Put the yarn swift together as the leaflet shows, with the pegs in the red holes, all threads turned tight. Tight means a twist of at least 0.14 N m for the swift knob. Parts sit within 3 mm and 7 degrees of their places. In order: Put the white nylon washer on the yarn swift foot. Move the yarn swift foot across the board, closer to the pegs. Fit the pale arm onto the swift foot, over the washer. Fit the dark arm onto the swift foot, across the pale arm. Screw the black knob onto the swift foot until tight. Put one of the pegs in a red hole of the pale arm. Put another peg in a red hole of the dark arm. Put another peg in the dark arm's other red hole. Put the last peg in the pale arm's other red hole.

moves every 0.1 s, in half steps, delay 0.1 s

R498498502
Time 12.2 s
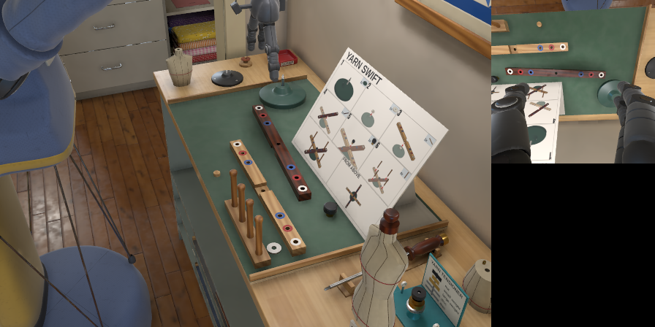C537 R509651570500600501478500597152t500408677i515590678m485590678e475536469

B500501495
B500503481
R496496501 B499506464
B499509450
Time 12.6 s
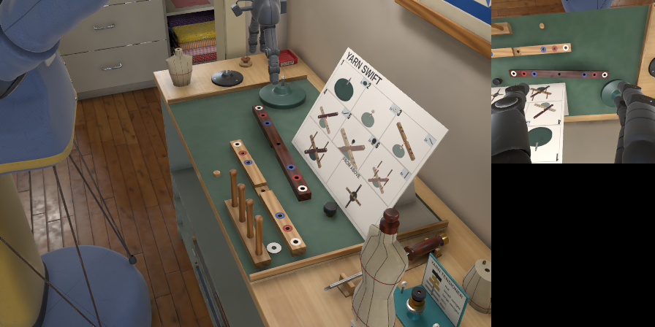C537 R510651564500600500482500598152t500408677i515590678m485590678e473536467

B499510441
B499510438
B499510440
B499509450
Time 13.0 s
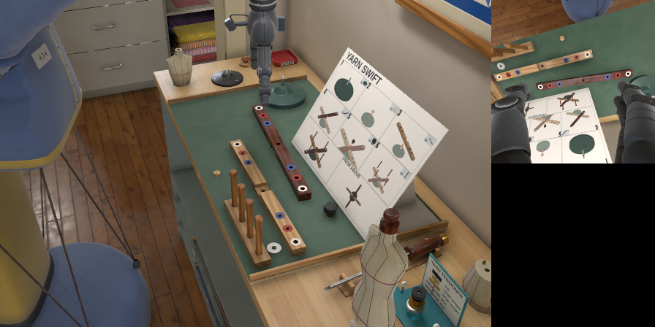C537 R507651540500600501497499600152t500408677i515590678m485590678e454536448

B499506464
B500503481
hold
hold
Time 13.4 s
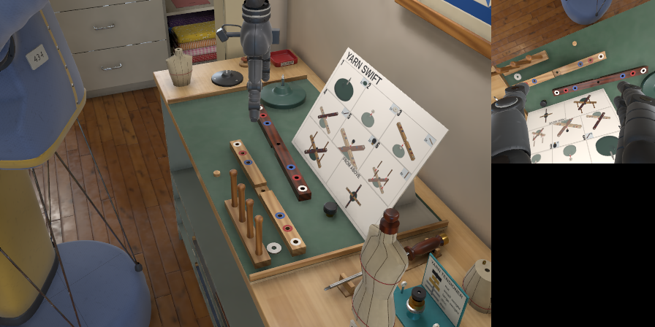C537 R503651524501600501508499600152t500408677i515590678m485590678e440537438

hold
hold
hold
hold
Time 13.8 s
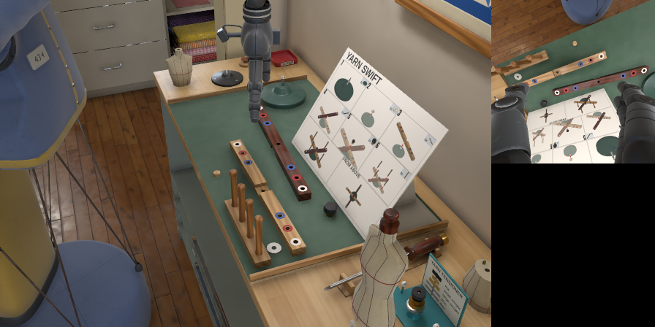C537 R504651524500600501508499600152t500408677i515590678m485590678e440537438

hold
hold
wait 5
R503512488500496500500t500506500i500494500m500494500
R509528467500492500500t500512500i500488500m500488500
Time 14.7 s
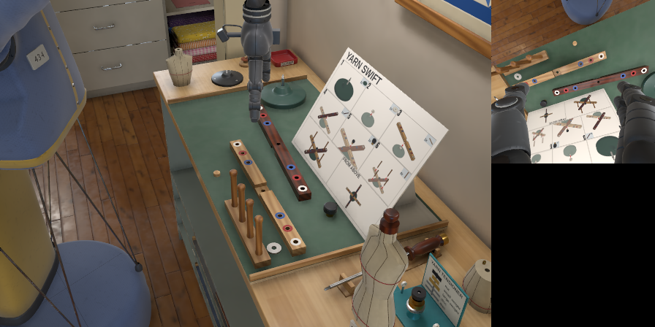C537 R504651524500600501508499600152t500408677i515590678m485590678e440536438

R518550443500488500500t500511500i500489500m500489500
R524564425500484500500t500510499i500490499m500490499e501538460
R528576412500480500500t500507499i500489499m500489499e499542456
R527578410499478498500t500506500i500489500m500489500e499548454
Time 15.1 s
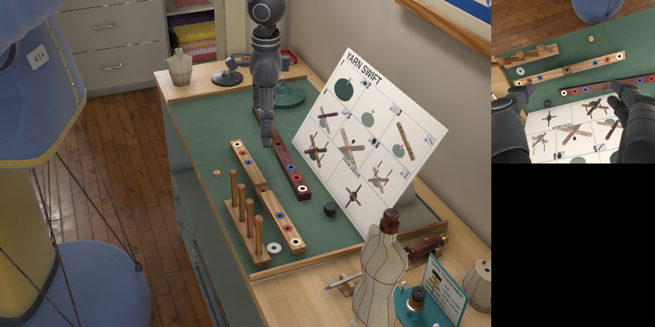C537 R509664509500600501497499600131t500422677i515576678m485576678e440543432

R524578409500480500500t500506500i500495500m500495500e498552453
R521572408504482503500t500507500i500496500m500496500e495564441
R504556408518488509500t500499500
R485540410531492519500t500498500e457588399
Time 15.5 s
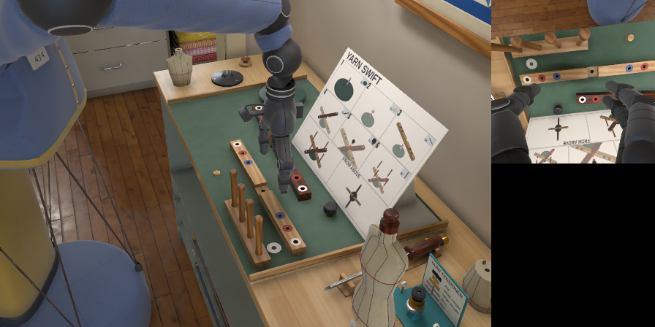C537 R514681489497600504483495598114t500430677i515567678m485567678e440554421

R476538425532496521500t500502500e465606406
R478546448525500517500t500507501i500495501m500495501e480598434
R488548475516502510500t500516501i500488501m500488501
R495540494t500502500i500498500m500498500
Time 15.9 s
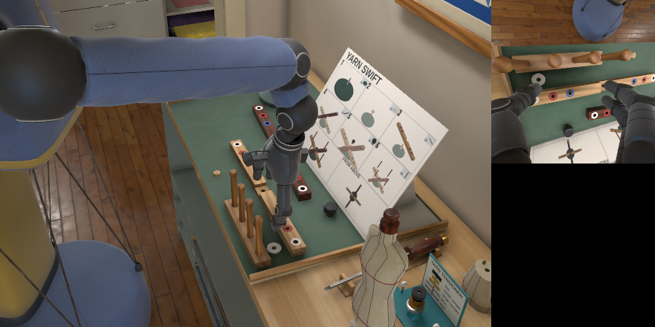C537 R510689476484596524482473595112t500431677i515566678m485566678e432574402

R497522503t500498499i500504499m500504499
R497508503
Ri500504500m500504500
R498498501500500500500
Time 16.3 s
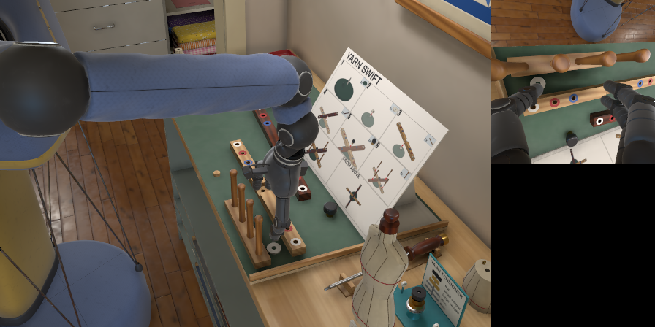C537 R509696474483595526483471594108t500434677i515564678m485564678e432579400

hold
hold
hold
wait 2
R495494504
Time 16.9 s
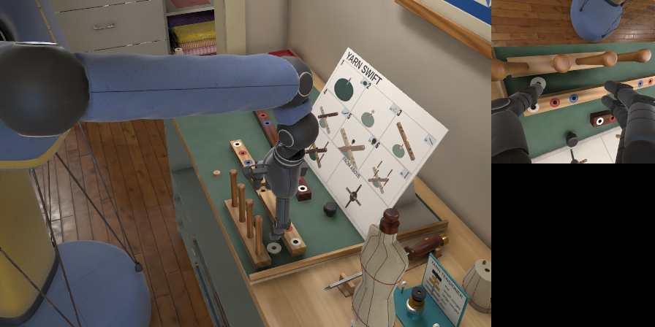C537 R509696474483595527483471594110t500433677i515566678m485566678e432579400

R495492504
hold
hold
hold
R498502501
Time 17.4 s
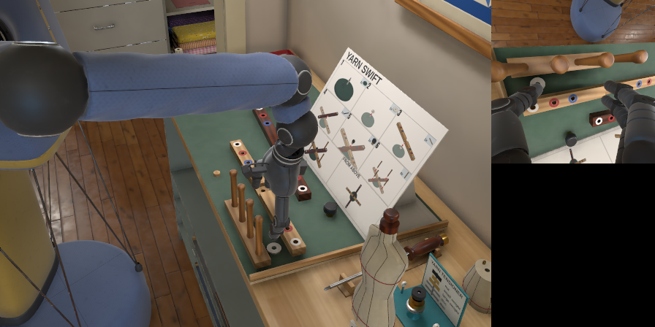C537 R509695475483595527483471594110t500433677i515566678m485566678e432578400

R498506501
R499508503
R497508504
R497508504
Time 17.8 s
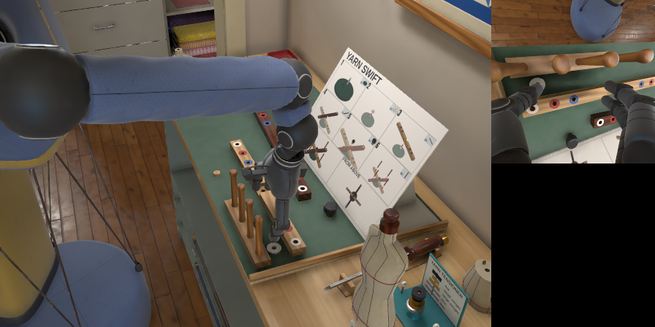C537 R509697475483595527483471594110t500433677i515566678m485566678e433579400

R498508501
R498508501
R498508501
R497508504
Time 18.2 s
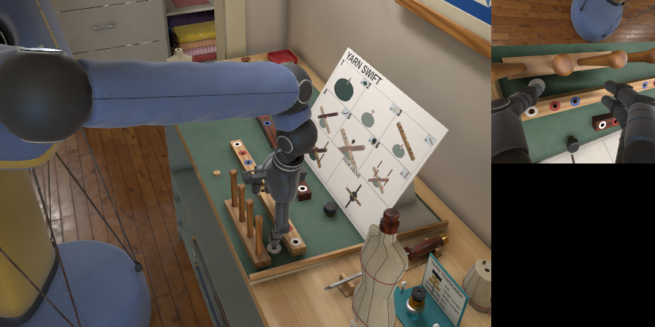C537 R509700475483595527483471594110t500433677i515566678m485566678e433581400

R497508504
R499508503
R499506503
R498504501
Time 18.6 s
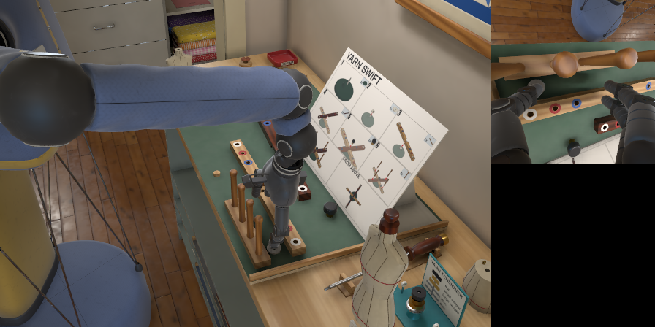C537 R509702475483595526483471594109t500433677i515566678m485566678e434582400

R496496502
hold
hold
hold
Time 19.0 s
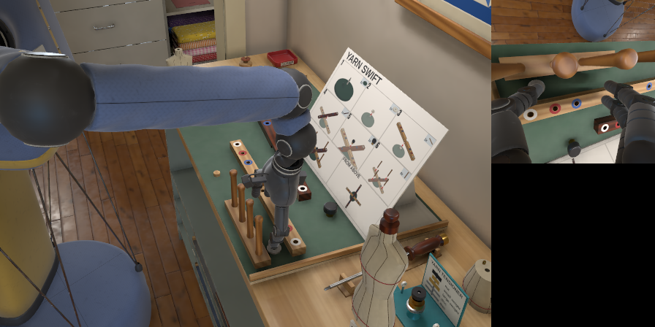C537 R509702475483595526483471594110t500433677i515566678m485566678e434582400

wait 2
R498498501
R498500501
R497500504
R496500506
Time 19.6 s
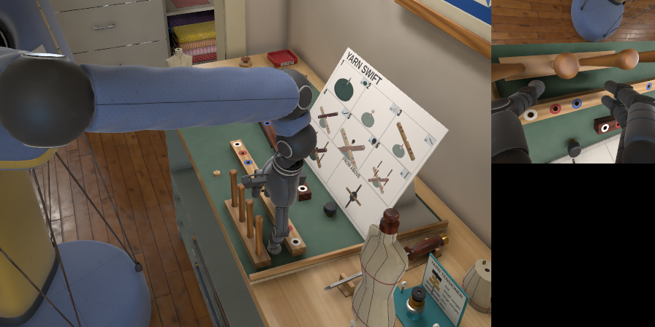C537 R509702474483595527483471594110t500433677i515566678m485566678e434582400

R496500511
R493500514
R493500519
R490500522
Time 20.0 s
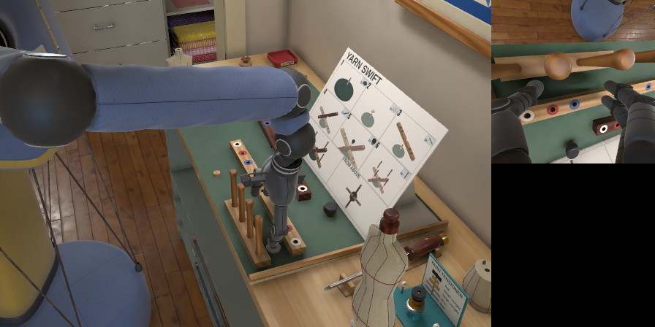C537 R508702476483595526483471594110t500433676i515566678m485566678e434582400

R490500527
R489500529
R488500530
R488500530
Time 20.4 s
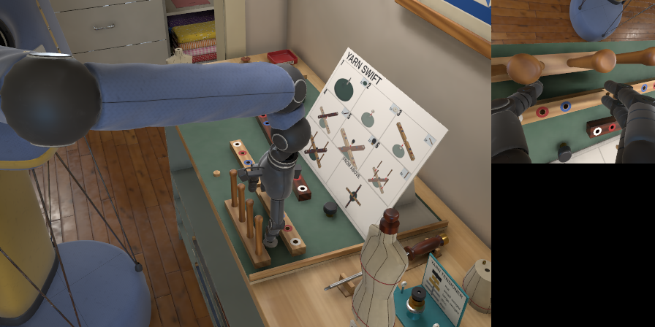C537 R506702481483595526483472594111t500432676i515566678m485566678e435583401

R488500530
R489500525t500502501
R491500519
R493500514
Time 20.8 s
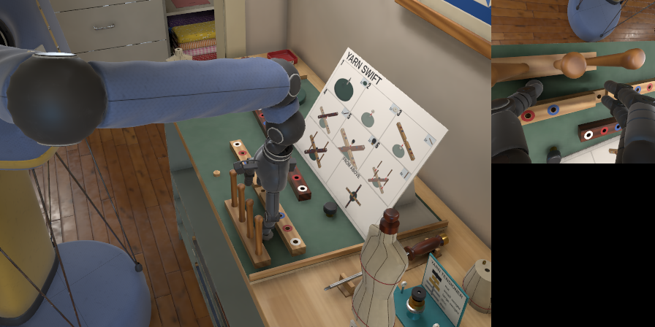C537 R504702486483595525483472594111t500432676i515566678m485566678e437583402

R496500511t500501500
R496500506
hold
hold
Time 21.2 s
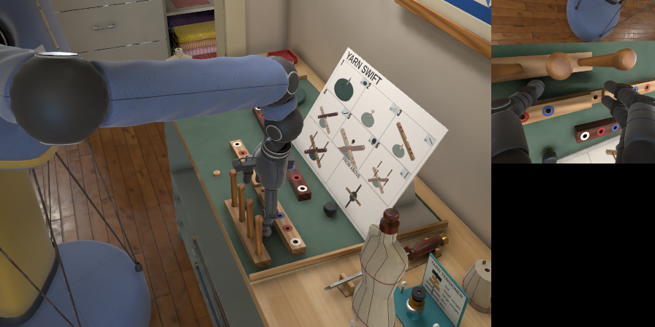C537 R504702489483595525483472594109t500434677i515566678m485566678e437583402

hold
R498500505t500499500
R495500509
R493500514
R491500519
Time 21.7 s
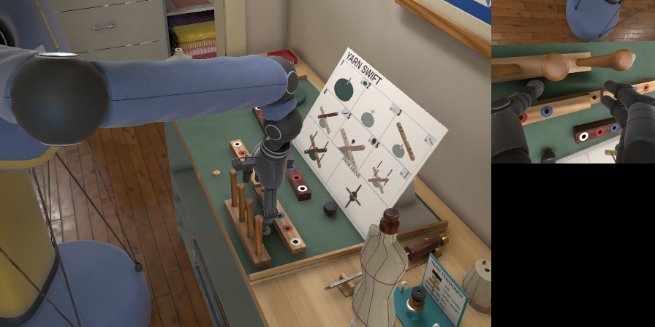C537 R503702489483595526483471594109t500433677i515566678m485566678e437584403

R489500525
R488500527
R487500533
R486500535
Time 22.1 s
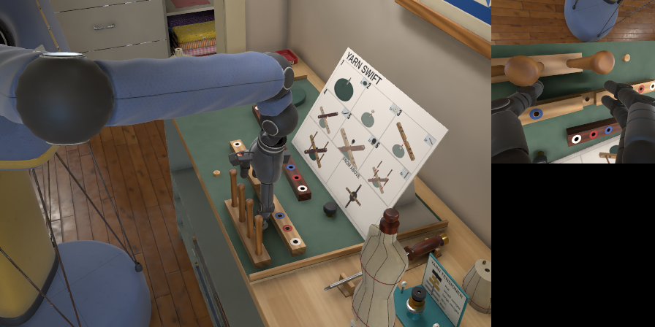C537 R502702494483595526483472594110t500432677i515566678m485566678e438584403

R485500538
R485500538
R485500538
R484500541t500501500
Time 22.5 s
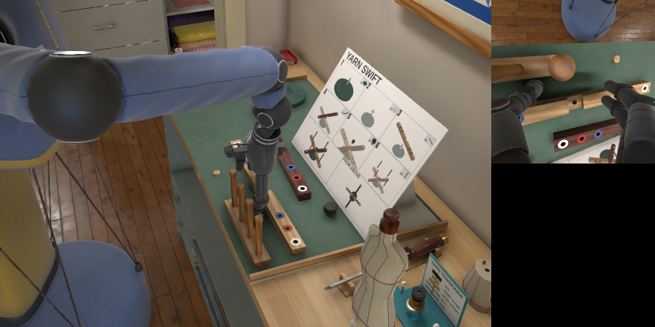C537 R499702501483595526483472594111t500432676i515566678m485566678e441585406

R484500541
R485500540
R483500539
R482500537t500502500
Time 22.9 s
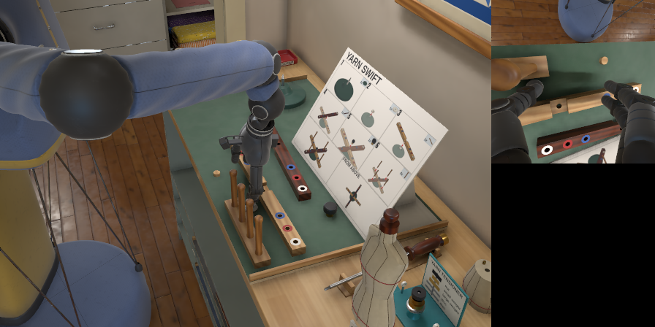C537 R496702510483595526483472594111t500432676i515566678m485566678e444585408

R482500537
R482500537
R484500536t500501501
R485500534
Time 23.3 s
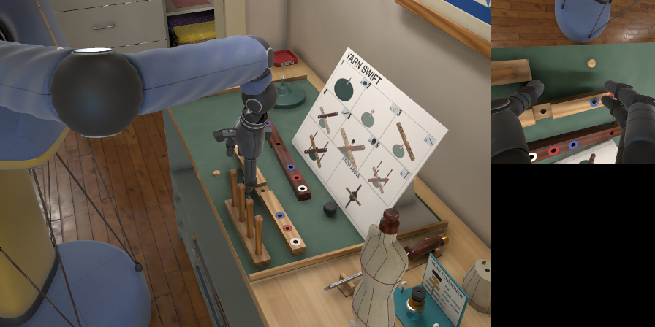C537 R492702518483595526483472594110t500433676i515566678m485566678e447586411

R485500529
R486500526
R489500523
R490502520t500502500
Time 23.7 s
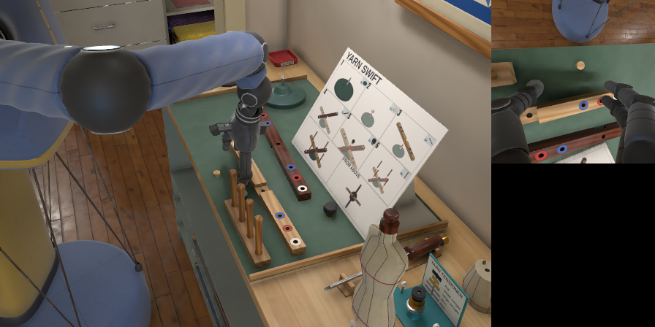C537 R490702523483595526483472594110t500433677i515566678m485566678e449587413

R492502515
R492500512
hold
R497500504
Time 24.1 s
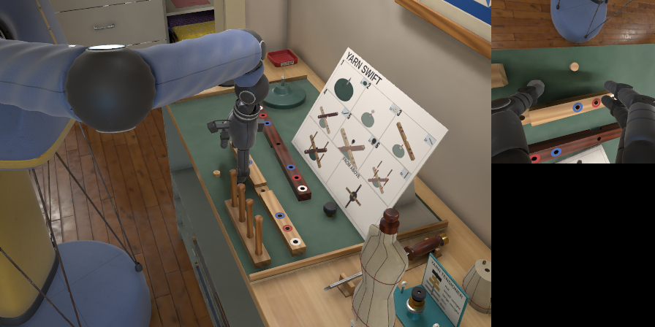C537 R489702526483595526483471594109t500434677i515566678m485566678e450587415

Rt500499500
R497500504
hold
Rt500499500
R498494501500500500500
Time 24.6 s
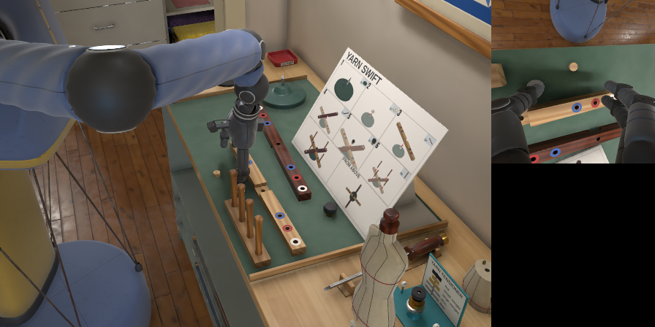C537 R489702526483595526483471594109t500434677i515566678m485566678e451587415

R498482501t500499500
R498470501t500504500i500496500m500496500
R498470496498496496500t500512500i500488500m500488500
R499478494492492493500
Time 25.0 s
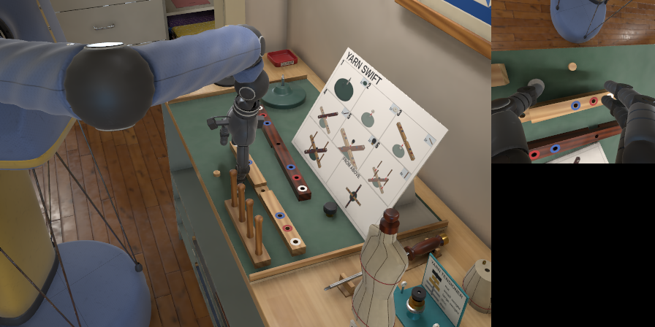C537 R489700526483595526483471594110t500433677i515566678m485566678e450586414

R500490487482486486500t500509500i500488500m500488500
R501498479475480479500i500488498m500488498
R504504470472474478500t500503500i500488494m500488494e514452540
R505506463476470481500t500505500i500488488m500488488e510462531
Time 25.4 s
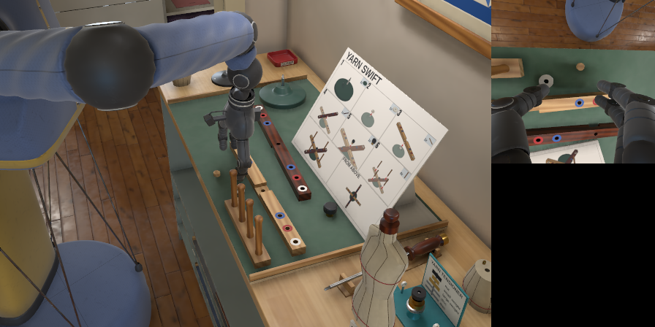C537 R489697522491599513471484594083t500445677i515551678m485551678e451579419

R504512456484468485500t500510494i500487484m500487484
R504520456493470494500t500512490
R504530470497480499500t500512486i500497493m500497493
R502532490t500511489i500502500m500502500
